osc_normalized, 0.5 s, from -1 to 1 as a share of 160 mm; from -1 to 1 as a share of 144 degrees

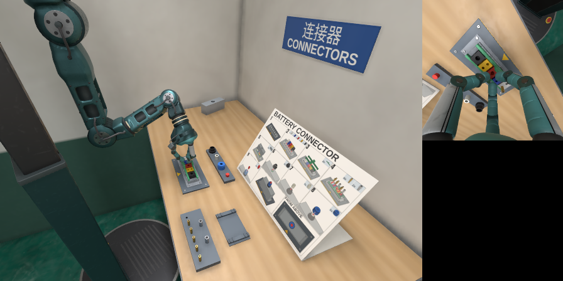R 302 -173 889, 0 1 -100, 7 100 1, 13, tips 0 -15 152, 13 7 152, -13 8 152. Base. Camera -83 -735 1432, 56 60 -56, 72 -69 -2

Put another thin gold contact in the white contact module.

[-0.506, -0.659, -0.024, -0.001, 0.000, -0.177, 0.82, 0.000, 0.000, 0.000, 0.000, 0.000, 0.000, 0.000, 0.000, 0.000, 0.000, 0.000, 0.000]
